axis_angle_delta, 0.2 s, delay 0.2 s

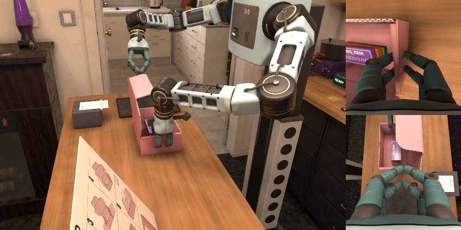R 489 -105 219, 6 57 -82, 100 -1 7, 0, tips 18 -6 131, 19 7 130, -19 4 130, -19 -10 130. L 459 173 47, 1 -26 -97, -1 97 -26, 3, tips 18 7 130, 19 -13 131, -19 -13 131, -19 7 130. Base. Camera 624 973 570, -22 -86 -45, -97 24 1

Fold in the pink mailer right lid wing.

right position: 4.8 -4.5 -7.2; rotation: 0.98 0.20 0.05 19.1; thumb: 0.0 0.2 -0.1; index: 0.0 -0.3 -0.1; middle: 0.0 -0.1 -0.1; ring: 0.0 0.1 -0.1
left position: 0.1 0.0 0.0; rotation: -0.92 0.39 -0.01 0.3; gripper: 0.0; thumb: 0.0 -2.1 -1.2; index: 0.0 3.7 -2.7; middle: 0.0 3.8 -2.7; ring: 0.0 -3.3 -2.4
base: 0.0 0.0 0.0
